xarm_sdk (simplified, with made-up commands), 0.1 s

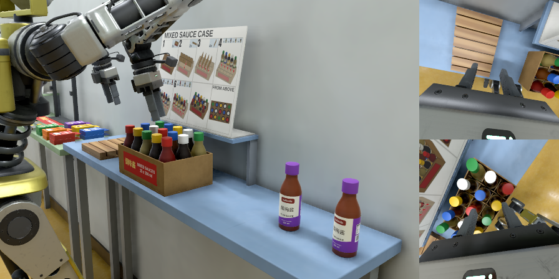R 348 -95 208, 18 -18 -97, -71 -70 -1, 55. L 385 278 208, 26 0 -97, 0 -100 0, 50. Base. Camera -213 -1031 390, 61 76 -23, 78 -62 0
right.set_servo_cartesian([348.4, -95.1, 208.4, -179.7, -14.8, -45.6])
right.set_gripper_position(422)
left.set_servo_cartesian([384.8, 277.6, 207.7, 180.0, -14.9, -0.2])
left.set_gripper_position(387)
base.move(0.0, 0.0, 0.0)

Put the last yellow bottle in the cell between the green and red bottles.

right.set_servo_cartesian([355.9, -145.4, 217.1, -180.0, -15.0, -45.6])
left.set_servo_cartesian([384.6, 277.7, 207.7, 180.0, -14.9, -0.2])
base.move(-0.1, 0.1, 0.0)
